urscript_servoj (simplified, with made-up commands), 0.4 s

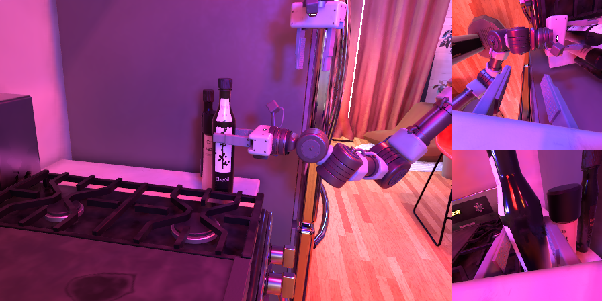R joints 38 -4 -50 81 57 -32 -2, 737 -34 182, 99 -13 0, -13 -99 0, 54. L joints 140 -15 -132 61 -67 68 -136, 529 -43 351, 0 0 -100, 89 -45 0, 53. Torso joints 783. Camera 574 792 405, 17 -94 -30, -98 -18 4
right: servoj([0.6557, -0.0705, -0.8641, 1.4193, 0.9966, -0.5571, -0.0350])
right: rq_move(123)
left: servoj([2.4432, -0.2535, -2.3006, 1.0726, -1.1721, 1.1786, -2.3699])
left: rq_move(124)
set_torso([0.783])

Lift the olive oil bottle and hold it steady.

right: servoj([0.5907, 0.0580, -0.8911, 1.8153, 1.0473, -0.7201, -0.2072])
right: rq_move(152)
left: servoj([2.4436, -0.2525, -2.2947, 1.0765, -1.1741, 1.1735, -2.3667])
